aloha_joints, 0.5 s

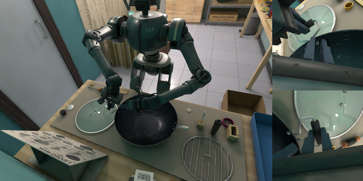R joints 105 -3 -125 63 -69 83 -123, 528 -47 110, 0 -32 -95, 1 -95 32, 17. L joints 58 36 -68 85 -62 52 -112, 507 22 100, 1 -88 -48, -70 34 -63, 14. Torso joints 350. Base. Camera 951 367 748, -63 -35 -69, -39 91 -10
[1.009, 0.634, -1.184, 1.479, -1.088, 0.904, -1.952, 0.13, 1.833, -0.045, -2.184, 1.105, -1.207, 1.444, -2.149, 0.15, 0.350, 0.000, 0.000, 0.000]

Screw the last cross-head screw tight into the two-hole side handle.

[1.051, 0.599, -1.257, 1.346, -0.863, 0.964, -1.315, 0.13, 1.833, -0.044, -2.182, 1.106, -1.207, 1.438, -2.148, 0.00, 0.351, 0.000, 0.000, 0.000]
